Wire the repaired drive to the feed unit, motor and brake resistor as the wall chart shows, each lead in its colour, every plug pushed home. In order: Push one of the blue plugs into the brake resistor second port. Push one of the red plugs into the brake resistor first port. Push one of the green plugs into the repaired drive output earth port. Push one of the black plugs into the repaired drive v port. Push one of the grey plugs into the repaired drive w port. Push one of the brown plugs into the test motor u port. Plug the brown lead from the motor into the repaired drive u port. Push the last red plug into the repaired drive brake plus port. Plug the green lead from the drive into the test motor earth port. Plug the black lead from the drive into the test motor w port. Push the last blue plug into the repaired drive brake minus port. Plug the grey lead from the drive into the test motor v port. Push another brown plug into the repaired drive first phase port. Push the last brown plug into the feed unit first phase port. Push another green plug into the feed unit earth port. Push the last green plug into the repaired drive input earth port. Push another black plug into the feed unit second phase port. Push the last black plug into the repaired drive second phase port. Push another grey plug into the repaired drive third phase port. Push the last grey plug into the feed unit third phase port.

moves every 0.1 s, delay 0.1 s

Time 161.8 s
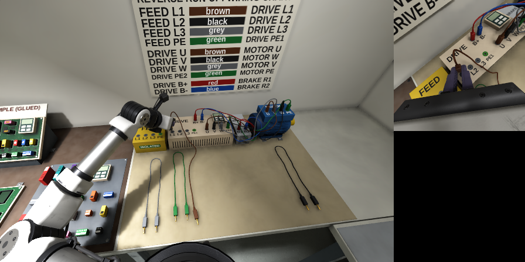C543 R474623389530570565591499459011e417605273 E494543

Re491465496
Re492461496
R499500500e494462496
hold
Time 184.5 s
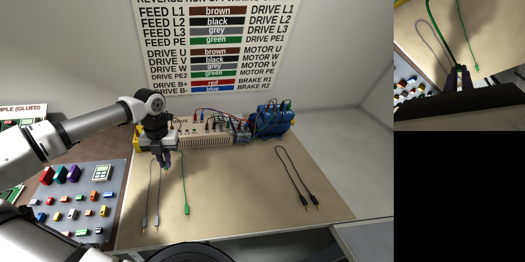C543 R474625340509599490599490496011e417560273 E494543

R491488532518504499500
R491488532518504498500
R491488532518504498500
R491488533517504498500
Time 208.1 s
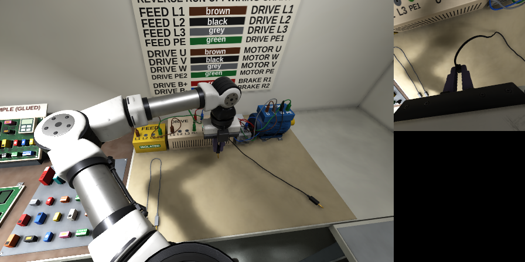C543 R515621354500600506599500512011e434566306 E494543

R452491521511500502500
R452491521511499502500
R452491521512499501500
R452492521512500501500
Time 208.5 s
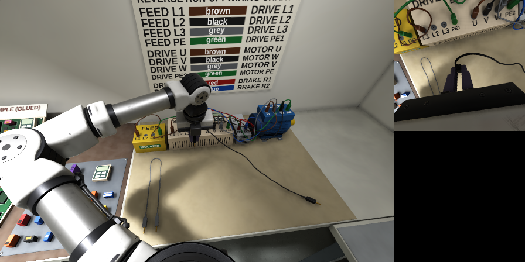C543 R494617363497597523599500513011e423566291 E494543

R452492521512500502500
R452491521512499502500
R452491521511499501500
R452491521511500501500
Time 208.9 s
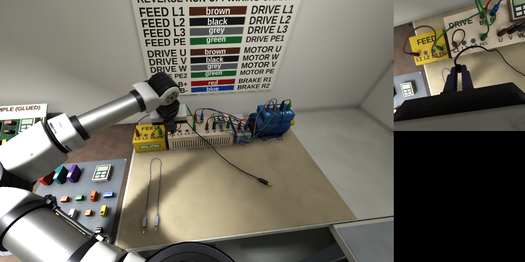C543 R473613372495592540599499513011e417569279 E494543

R452491521512500501500e490515476
R453493521512500501500
R458501519514499502500
R466511517516499502500
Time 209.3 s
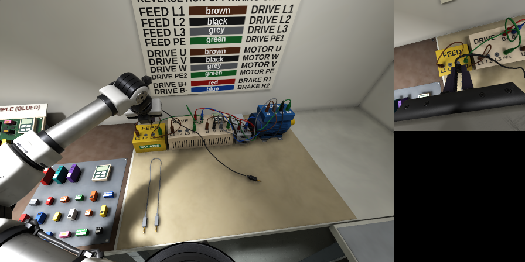C543 R452610381494583555599499513011e413575269 E494543

R481522512515500502500
R493530507512500501500
R500531503508500501500
R502527500
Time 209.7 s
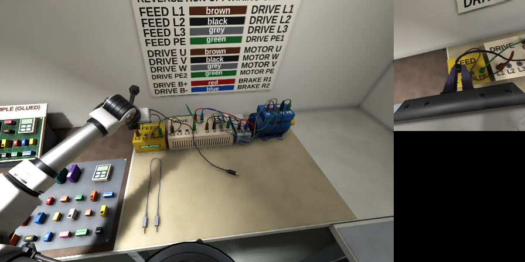C543 R445620385492571570599498513011e412588262 E494543

R502516500e501512500
Re501507501
hold
R500500499
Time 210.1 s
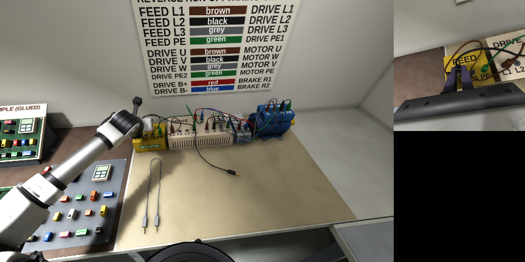C543 R445626385492570571599499513011e412592262 E494543

R500501499
R500505499
R500509498499500501500
R500508498
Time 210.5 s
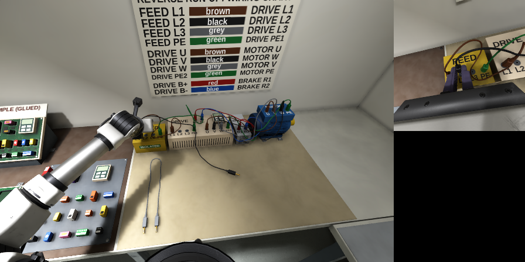C543 R445627385492570571599499513011e412593262 E494543

R500504499
R500503500
R500505500
R500506500
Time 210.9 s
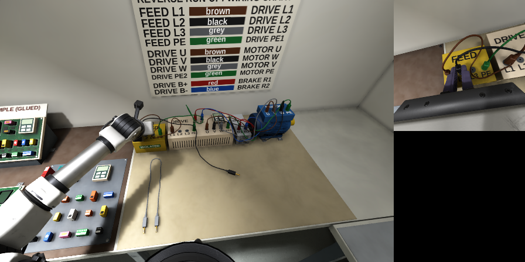C543 R445630385491570571599500513011e412593262 E494543

R500507500
hold
hold
hold
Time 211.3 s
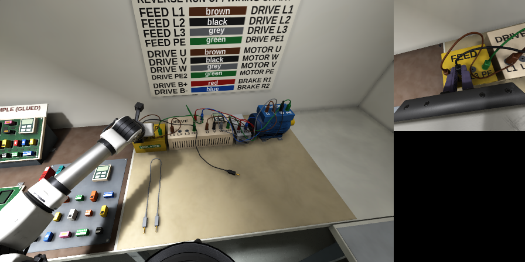C543 R445631385491570571599500513011e412594262 E494543

R500508500
R500513500498500500500
R500516501
R500515501
R500517501497500499500
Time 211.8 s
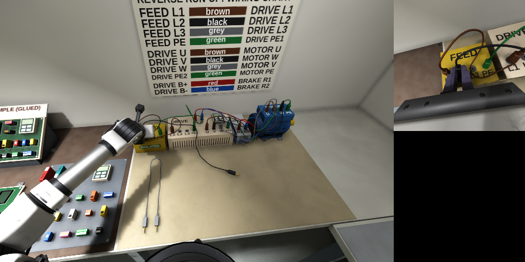C543 R445633385491569572599500513011e412596262 E494543

R500517502
hold
hold
R500509501
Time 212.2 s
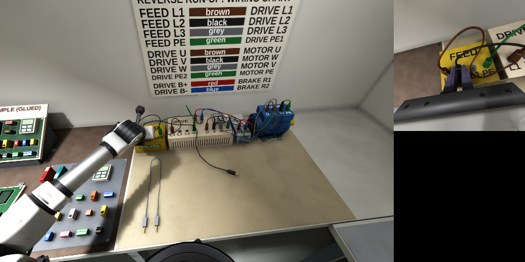C543 R445634385491569572599500512011e412596262 E494543

R500505500498499499500
R500501500
R500499499499500500500
R500498499
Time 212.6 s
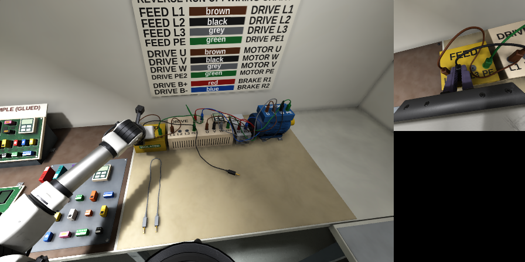C543 R445634385491570571599500513011e412595261 E494543

hold
hold
R500498499500500500510
R500498499500500500509
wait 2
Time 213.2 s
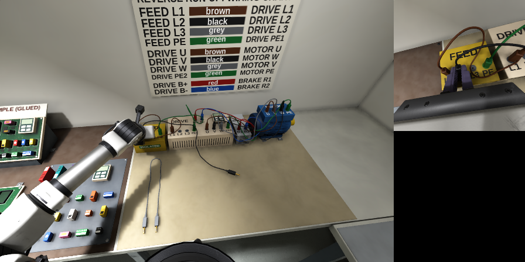C543 R445634385491570571599500513016e412595261 E494543

hold
hold
R501495495
R502484485
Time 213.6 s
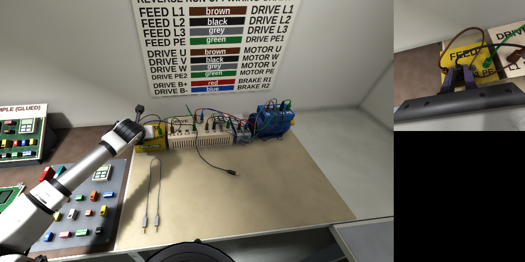C543 R446633384491570571599500513020e412595261 E494543

R505478477498498499500
R512478475495497497500e497484491
R519483478491494496506e499483505
R524490483488492494500
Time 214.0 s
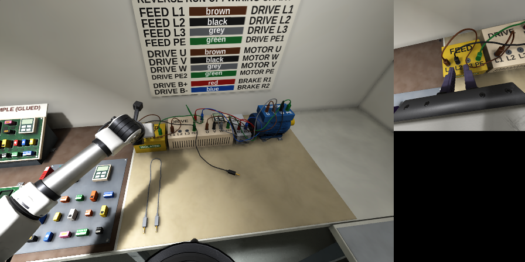C543 R450624374490575565598497518020e411588258 E494543

R527496488486491493500
R528500491485490493500
R528502493485490493500
R527501493485491493500
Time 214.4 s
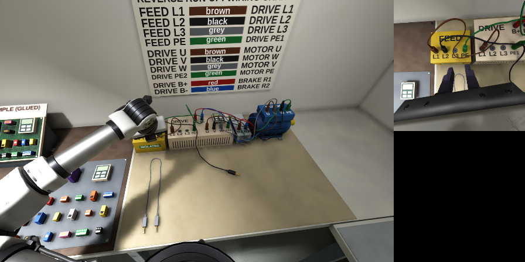C543 R462623369491588547594493533026e413581271 E494543

R527501493485491493500
R528501492485490493500
R528501492485490493500
R527502493486490493500
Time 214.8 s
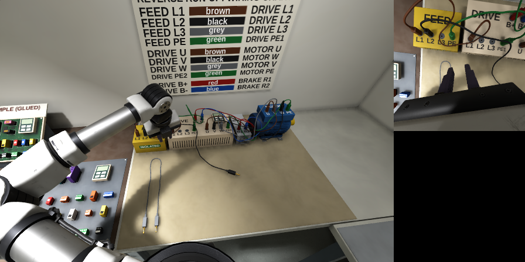C543 R474623366495597525587492548026e418577284 E494543

R527503493486490492500
R528504493486490492500e512506523
R528504493486491491500e513510523
R528505492486491491500
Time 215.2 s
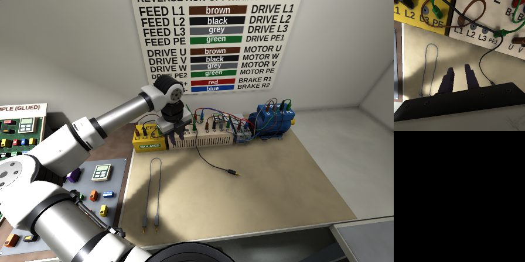C543 R486625363505600504578493562026e423579294 E494543

R529507492487490491500
R529509492488490490500
R529509493488490489500
R529511493488490489500
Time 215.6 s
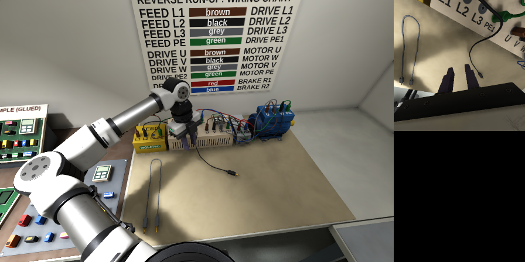C543 R499629360521597488567495574026e428586300 E494543

R529512493489490489500
R530513492490491488500
R529515492490490487500
R529517493490490487500
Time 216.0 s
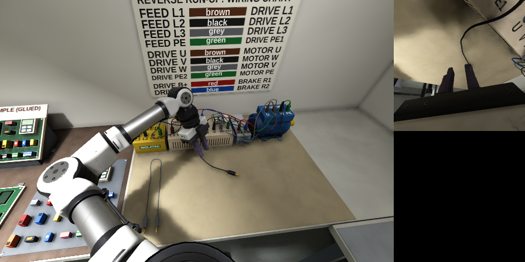C543 R511635357540589477555497584026e430596302 E494543

R529517493491490487500
R529517493491490487500
R526515493492491488500
R521513495494492490500
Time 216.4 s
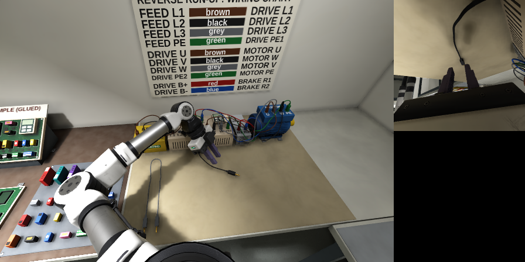C543 R524642354559576473542500591026e432609300 E494543

R513509497496495494500
R505504498498498497500
hold
R500499500
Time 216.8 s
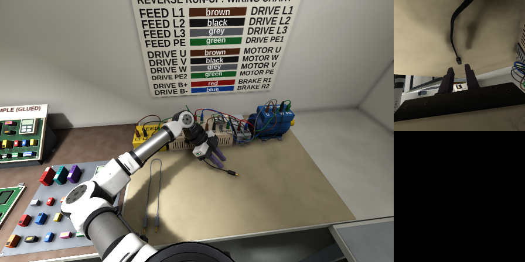C543 R527644353565571473537501593026e433614299 E494543

hold
hold
R506507497
R513513495
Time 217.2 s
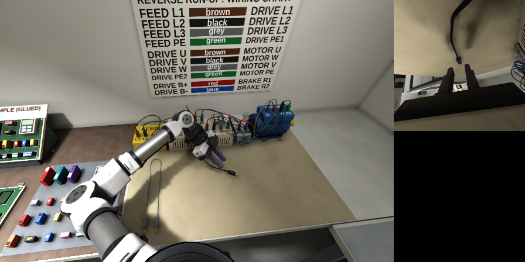C543 R528645353565571473538501593026e433614299 E494543

R516516494500499500500
R516515493
R515514493
R513513494
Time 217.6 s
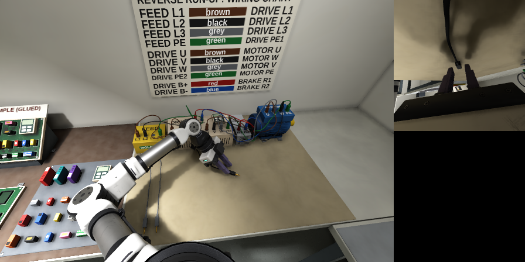C543 R535652350565571474537501593026e436618299 E494543

R508508497
hold
hold
R500500500500500500474
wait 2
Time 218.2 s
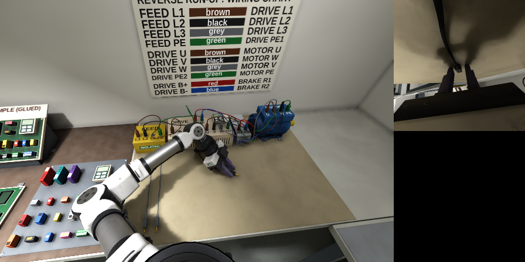C543 R537654349565571474537501593026e436619299 E494543

hold
hold
hold
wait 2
R496486503503501504500
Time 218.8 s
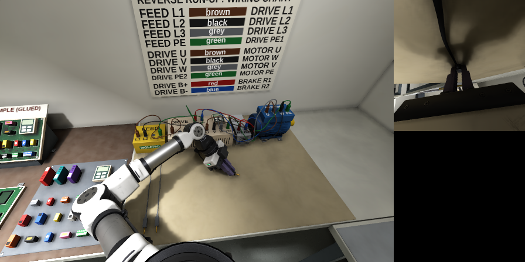C543 R537654349565571474537501593011e436619299 E494543

R491472506507503508500
R487464510509504511500
R485462513510505512500
R483464516511505513500
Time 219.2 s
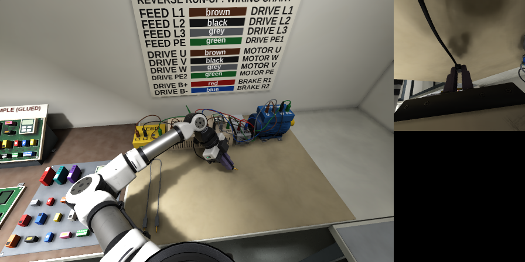C543 R533642352555581479541496591011e435604305 E494543

R481469518511505514500
R479474520511505514500
R478478521511505513500
R476480522511505513500
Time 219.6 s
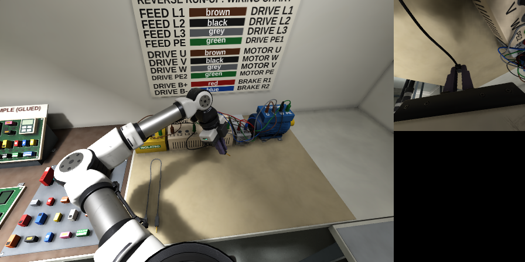C543 R524629360535593490549491587011e435588309 E494543

R476480522511505514500
R477480523511505514500
R477481523511505514500
R477481522511505513500
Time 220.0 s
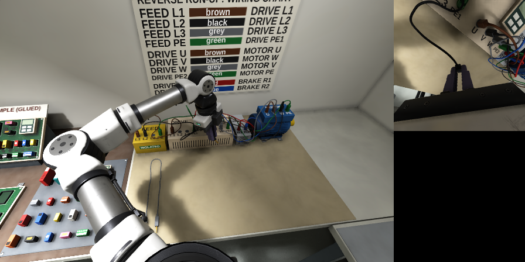C543 R514620370516599503558488581011e437575311 E494543

R476481522511505513500
R476480523511505514500
R477480523511505514500
R477481522511505513500
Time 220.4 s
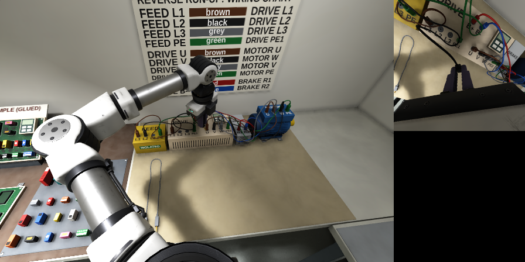C543 R504612379496598519566488574011e438565310 E494543

R476481522511504513500
R476480523511504514500
R476480523511505514500
R477482522511505513500
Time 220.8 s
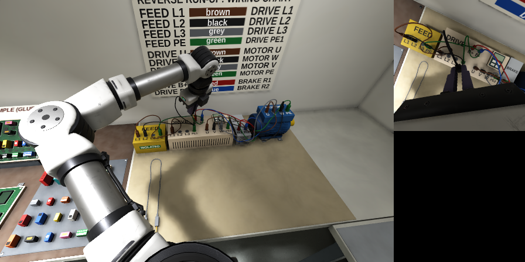C543 R494603389479591535573491567011e439557308 E494543

R477484522511505513500
R478489522511505514500e500493495
R480497520511505513500e498499496
R487517511509504511500
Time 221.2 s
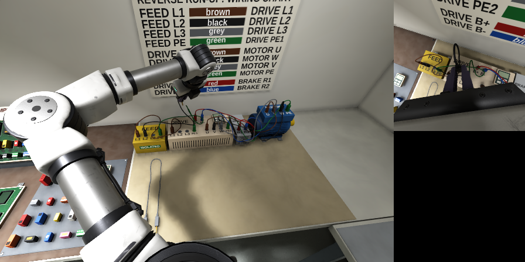C543 R484597398465579551580496561011e439553306 E494543

R494534499506503508500
R500536482504502504500
R503530470
R503528474
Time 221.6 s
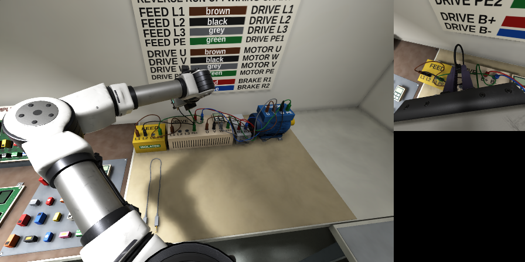C543 R482609395460570559582499557011e435556304 E494543

R502530487
R501531496
R501527499e499517505
R501516499
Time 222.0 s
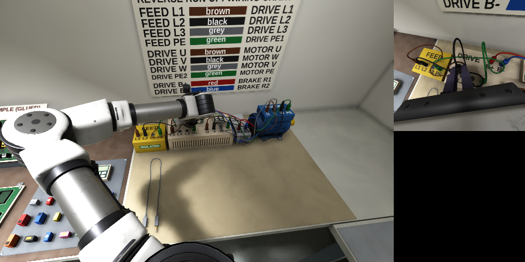C543 R482622390460570559582499557011e434562305 E494543

hold
hold
hold
hold
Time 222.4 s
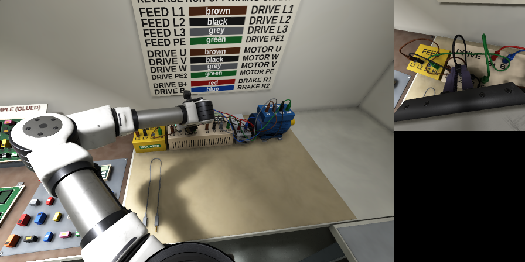C543 R482624390460570559582499557011e434563305 E494543

R499485501
R499469502499500501500
R499457502
R500451504
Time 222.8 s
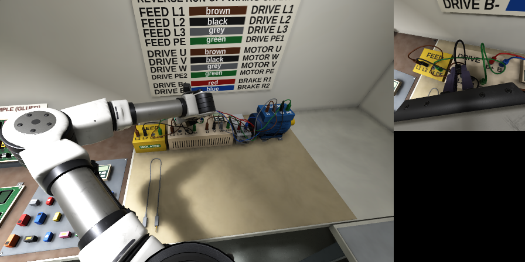C543 R482613390459571558582500557011e434557304 E494543

R500449506e505481496
R501449507e503495501
R500449508e504496502
R500449508e508486501
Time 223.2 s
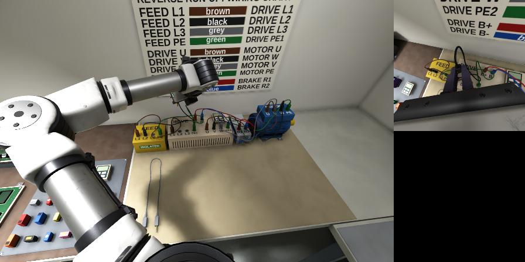C543 R482591393460571558582500557011e436552303 E494543

R501448508e511480500
R501448508e511488505
R500449508e511494508
R500451509e513489507
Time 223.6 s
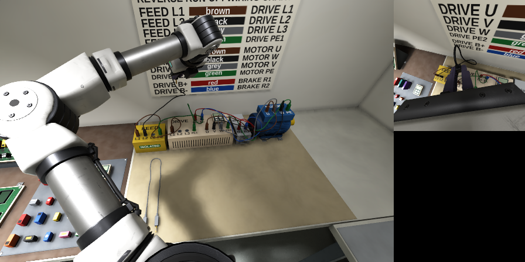C543 R483568396460571558582500557011e440546304 E494543

R500452513e517483506
R500458518e520484508
R498484528e519496514
R496513536
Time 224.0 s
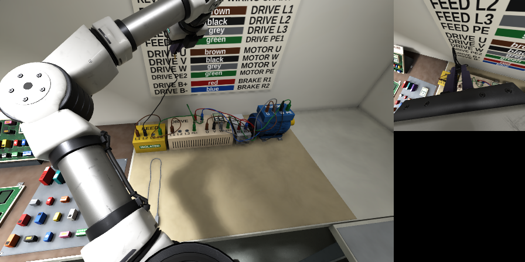C543 R483553405460571558582500557011e448541309 E494543

R496536529501500501500
R497547516
R499551505
R499552500
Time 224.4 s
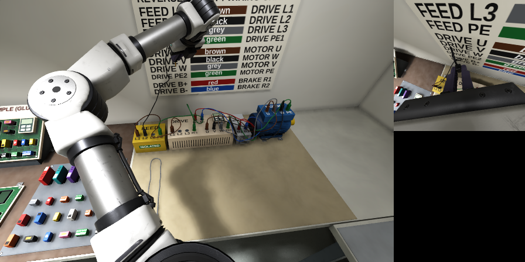C543 R481570413459570558582501557011e447549312 E494543

R499553498e488526502
R499552497e489527502
R499552497
R499550494
